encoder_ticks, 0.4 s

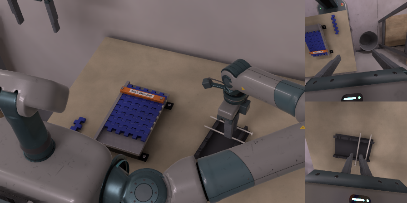R joints 111 57 -121 121 -87 72 -20, 507 -315 73, 0 1 -100, 99 -16 0, 24. L joints -32 134 38 103 125 -80 36, 548 357 311, 0 0 -100, 0 100 0, 128. Torso joints 702. Base. Camera -318 -479 1215, 57 30 -76, 38 -92 -8
3308,2692,667,3424,1056,2865,1820,24,1685,3572,2483,3218,3471,1135,2458,128,702,0,0,2048

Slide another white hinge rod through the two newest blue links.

3299,2693,662,3414,1047,2865,1814,24,1686,3573,2483,3219,3471,1135,2458,128,702,0,0,2048
